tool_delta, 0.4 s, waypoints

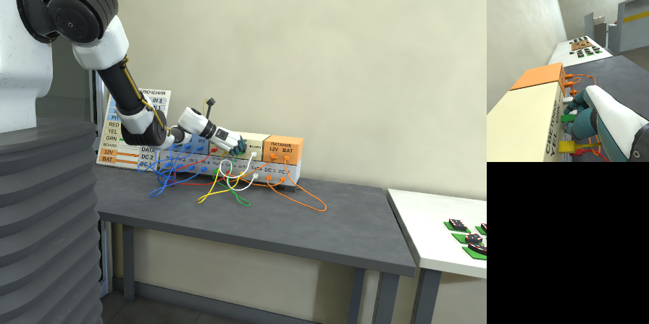R 1 246 1260, 42 63 65, 84 -1 -54, 5, tips 7 33 124, 16 62 126, 7 45 63, -10 43 56, -22 42 51. Base. Camera 395, 1 23 97, 100 -6 0

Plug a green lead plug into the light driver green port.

R500501498500500500512t507492500i499508499m500498509r500497508l501497506 B500500500
